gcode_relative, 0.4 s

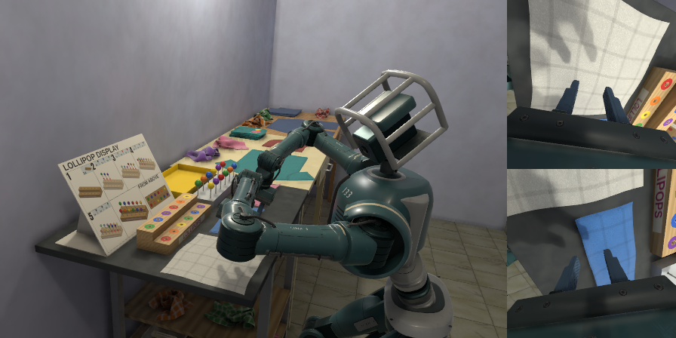R 438 -103 63, 26 0 -97, 97 -1 26, 42. L 440 97 63, 26 -1 -97, 97 0 26, 43. Base. Camera 90 1090 659, 26 -91 -33, -95 -30 7

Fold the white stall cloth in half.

T1 G91 G1 X13.7 Y70.9 Z-5.4 A0.2 B10.4 C-0.2 S46.5
T2 G91 G1 X15.5 Y70.4 Z-4.2 A0.2 B10.0 C-0.1 S48.6
